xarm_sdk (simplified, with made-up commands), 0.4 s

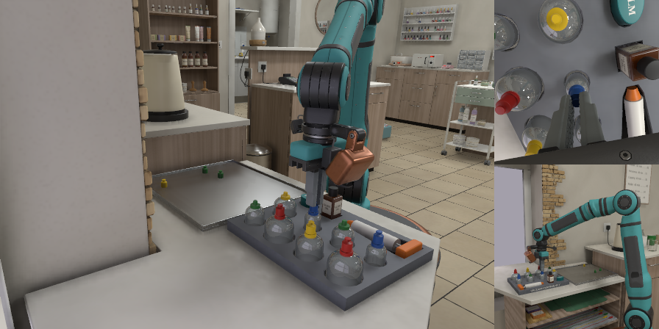R 497 433 808, 0 0 -100, -97 -22 0, 9. Camera 903 1016 1096, -38 -87 -30, -92 40 2
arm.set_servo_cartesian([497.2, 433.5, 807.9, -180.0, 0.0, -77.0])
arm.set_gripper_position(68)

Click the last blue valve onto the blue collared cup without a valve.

arm.set_servo_cartesian([497.1, 434.1, 805.5, -180.0, 0.1, -77.1])
arm.set_gripper_position(176)
